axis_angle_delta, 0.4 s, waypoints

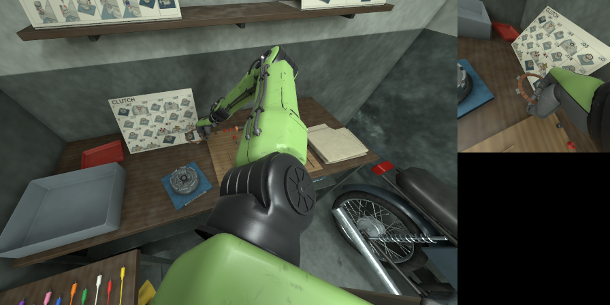R 429 -528 118, 2 13 -99, 100 -9 1, 4, tips 15 33 124, 16 58 126, 6 45 63, -10 43 56. Base. Head -66 52. Camera 81 -69 710, 25 -56 -79, -91 -41 0

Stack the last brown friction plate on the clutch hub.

position: -1.0 7.9 0.9; rotation: -0.01 -0.02 1.00 28.0; gripper: 0.0; thumb: 0.1 1.3 -0.5; index: 0.3 -1.5 -0.6; middle: 0.0 0.0 0.0; ring: 0.0 0.0 0.0
base: 0.0 0.0 0.0
